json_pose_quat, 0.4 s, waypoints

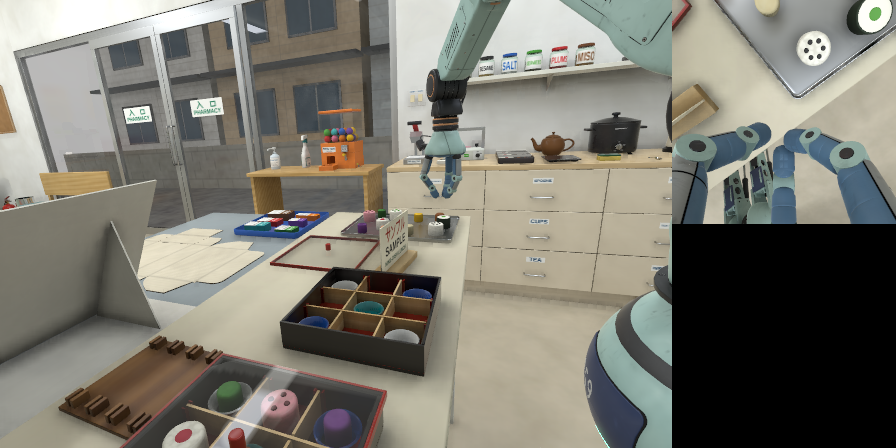R 288 -495 140, 0 1 -100, -94 -33 0, 9, tips 0 -21 147, 7 4 147, -8 4 147. Base. Camera 206 392 320, 38 -88 -27, -92 -38 -7
{"arm": {"position": [0.288, -0.495, 0.140], "rotation": [0.005, -0.816, 0.578, 0.005], "gripper": 0.009, "thumb": [0.000, -0.021, 0.147], "index": [0.007, 0.004, 0.147], "middle": [-0.008, 0.004, 0.147]}, "base": [0.000, 0.000, 0.000]}

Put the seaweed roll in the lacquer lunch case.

{"arm": {"position": [0.280, -0.615, 0.131], "rotation": [0.001, -0.769, 0.640, 0.001], "middle": [-0.007, 0.004, 0.146]}}
